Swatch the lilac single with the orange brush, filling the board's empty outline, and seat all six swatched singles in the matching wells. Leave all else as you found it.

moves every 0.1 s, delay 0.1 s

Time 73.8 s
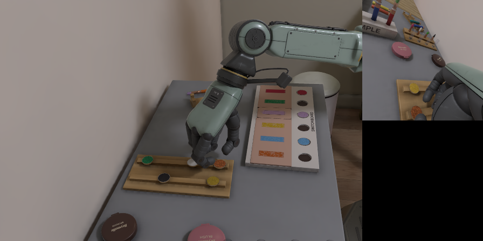C535 R507629390500600500423500436013t522533629i523580631m508552589r487549579e611583421

R500512500
R501511500
R500507500
hold
hold
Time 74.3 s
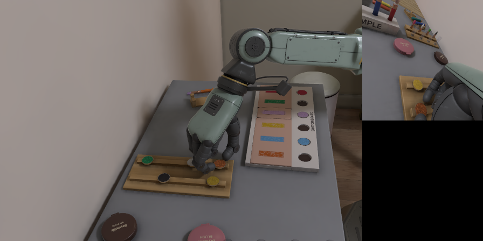C535 R506633390500600500423500436013t522533629i523580631m508552589r487549579e612583421

hold
Rt500503500i501496500
Rt500505500i501495500
Ri501495500
Ri500495500
Rt500498499i500498499
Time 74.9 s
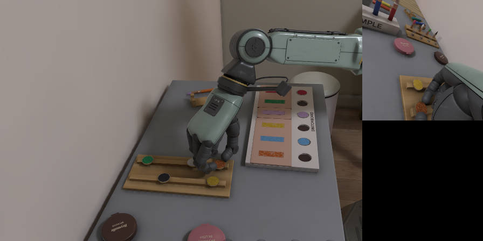C535 R506633390500600500423500436008t522537630i524576631m508552589r487549579e612584421

Rt500501498i500496498m500500497r500500498
R500499500m500499496r500500496
R500495500t501504498i501496498
R504490500m500500496r500500497
R511487501m500500496r500500497
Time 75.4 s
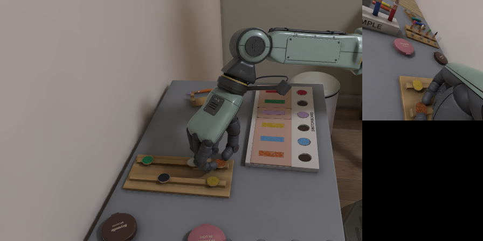C535 R507631390500600500423500436008t523536629i524574631m508552585r487549575e612584421

R521489501t500504499m500500496r500500497
R533493501m500500496r500501497
R543497502
R547499502t500504498m500501497r500501497
R548501502
